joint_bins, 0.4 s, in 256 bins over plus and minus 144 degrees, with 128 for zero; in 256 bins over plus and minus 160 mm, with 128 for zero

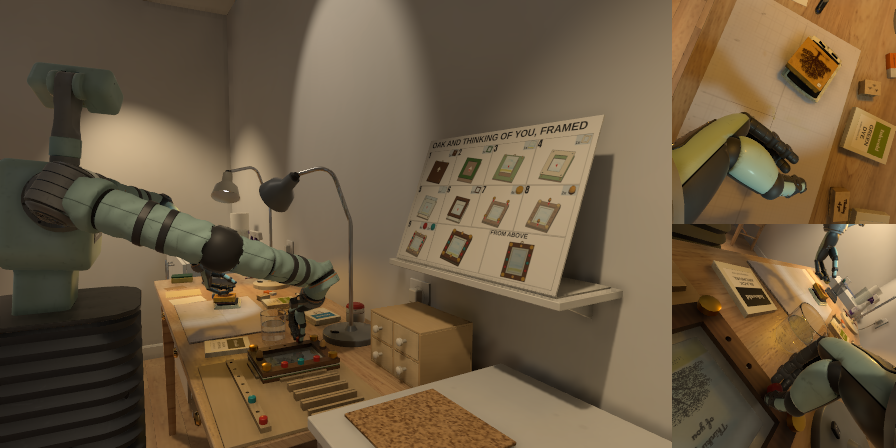R joints 67 35 -71 49 140 -76 -67, 552 -140 51, 0 0 -100, -17 99 0, 9, tips 13 26 105, 17 47 105, 4 47 105. L joints 62 67 -87 129 54 -88 -86, 447 242 112, 90 -15 -42, 33 -41 85, 13, tips 10 -16 105, 17 -43 105, 3 -42 105. Torso joints 269. Base. Camera 198 -1168 445, 41 91 -9, 91 -41 -1

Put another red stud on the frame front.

128 127 128 127 128 128 127 0 128 128 128 128 128 128 128 128 128 128 128 128 128 128 128 128 42 128 128 128 128 128 128 128 128 128 128 128 128 128
